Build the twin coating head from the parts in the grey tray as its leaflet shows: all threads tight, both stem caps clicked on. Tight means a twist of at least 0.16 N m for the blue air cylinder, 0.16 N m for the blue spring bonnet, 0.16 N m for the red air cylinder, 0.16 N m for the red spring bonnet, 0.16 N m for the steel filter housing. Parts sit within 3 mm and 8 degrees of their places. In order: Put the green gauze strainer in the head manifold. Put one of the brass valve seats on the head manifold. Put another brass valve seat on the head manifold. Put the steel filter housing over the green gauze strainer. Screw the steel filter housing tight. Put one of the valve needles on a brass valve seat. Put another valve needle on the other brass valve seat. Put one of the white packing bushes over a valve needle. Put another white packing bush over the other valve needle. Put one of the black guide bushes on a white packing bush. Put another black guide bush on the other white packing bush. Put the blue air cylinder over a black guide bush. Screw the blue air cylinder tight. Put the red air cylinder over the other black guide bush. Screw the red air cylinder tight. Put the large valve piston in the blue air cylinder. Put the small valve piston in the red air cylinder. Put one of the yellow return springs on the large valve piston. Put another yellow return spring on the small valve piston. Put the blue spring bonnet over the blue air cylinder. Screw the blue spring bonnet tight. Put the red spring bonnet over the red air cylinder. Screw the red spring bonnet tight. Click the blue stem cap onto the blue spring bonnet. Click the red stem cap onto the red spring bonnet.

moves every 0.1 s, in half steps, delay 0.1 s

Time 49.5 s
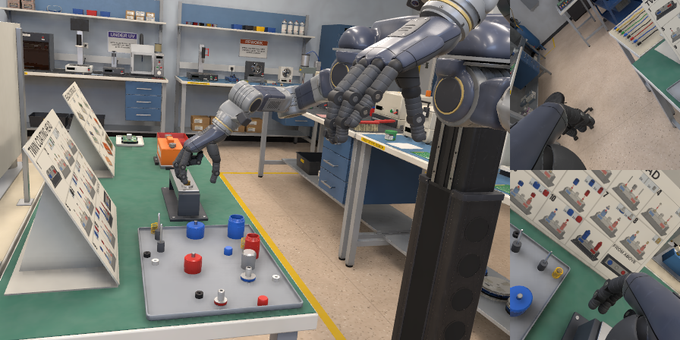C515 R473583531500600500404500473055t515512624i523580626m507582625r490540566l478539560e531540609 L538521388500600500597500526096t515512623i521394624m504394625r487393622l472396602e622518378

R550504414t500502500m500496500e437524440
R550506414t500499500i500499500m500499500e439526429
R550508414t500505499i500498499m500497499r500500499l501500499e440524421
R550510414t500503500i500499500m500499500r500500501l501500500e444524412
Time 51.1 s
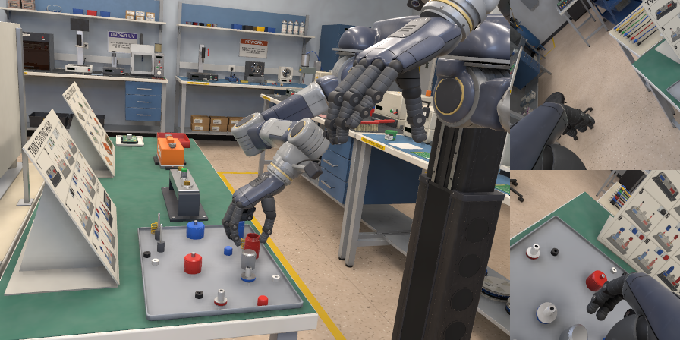C515 R505595472500600500404500473040t515520624i523574625m506574625r490541566l479539560e505556553 L538521388500600500597500526096t515512623i521394624m504394625r487393622l472396602e622518378

hold
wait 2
R501498504
hold
hold
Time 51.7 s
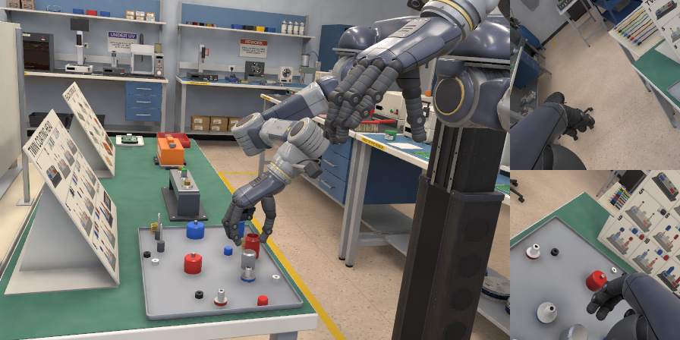C515 R505595472500600500404500473040t515520624i523574625m506574625r490541566l479539560e505556553 L538521388500600500597500526096t515512623i521394624m504394625r487393622l472396602e622518378

hold
R500508502
R500518502
R502530502
R502536502
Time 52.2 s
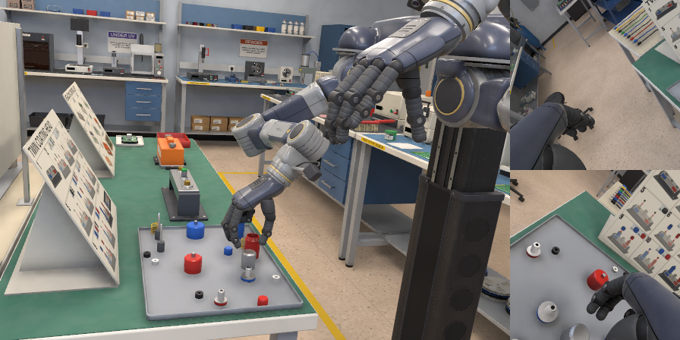C515 R505597472500600500404500473040t515520624i523574625m506574625r490541566l479539560e505556553 L538521388500600500597500526096t515512623i521394624m504394625r487393622l472396602e622518378

R501532504
R501520504e501502504
R502510502
hold
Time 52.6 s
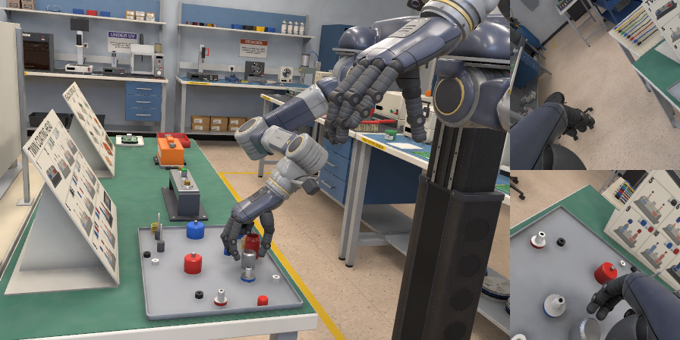C515 R505603472500600500404500473040t515520624i523574625m506574625r490541566l479539560e507559555 L538521388500600500597500526096t515512623i521394624m504394625r487393622l472396602e622518378

hold
Rt500505500i500496500m500496500
hold
Rt500505500i500496500m500495500
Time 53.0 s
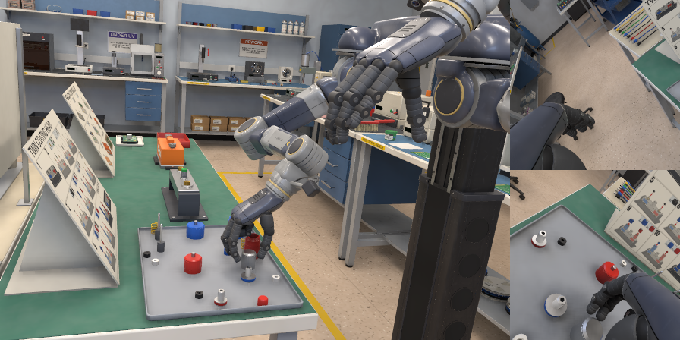C515 R505604472500600500404500473035t515522624i523572625m506572625r490541566l479539560e507558555 L538521388500600500597500526096t515512623i521394624m504394625r487393622l472396602e622518378

Rt500504500i500496500m500495500
Rt500504500i500496500m500495500
Rt500499500i500495500m500495500
Ri500495500m499500500
